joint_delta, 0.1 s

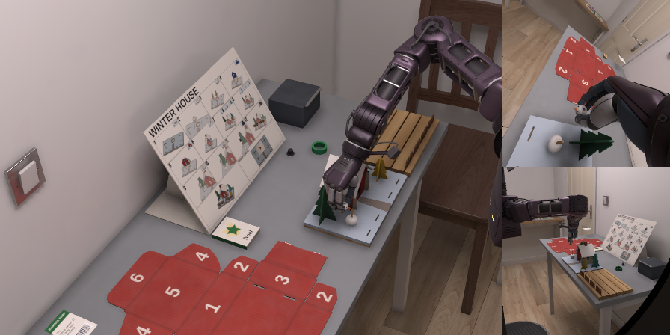R joints 106 59 -123 125 75 -32 18, 425 -116 114, 0 4 -100, 59 81 3, 13, tips 12 24 104, 21 50 106, 6 49 106, -8 34 51, -18 34 46. Torso joints 637. Base. Camera 346 1135 1242, 17 -76 -63, -98 -18 -5

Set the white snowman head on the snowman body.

R509534491510523498457487t501506498i499497499m500498499r500500500l500500500 B500500500
